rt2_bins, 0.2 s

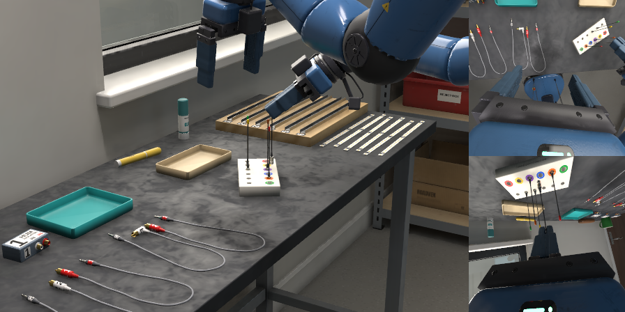R 552 -322 156, 72 29 -63, -37 93 0, 3. L 541 -70 289, 14 -11 -98, -39 -92 5, 94. Camera 62 1073 582, 36 -87 -33, -93 -38 0

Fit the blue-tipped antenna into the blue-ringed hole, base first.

0 130 133 121 127 128 128 254 128 128 128 128 128 128 0
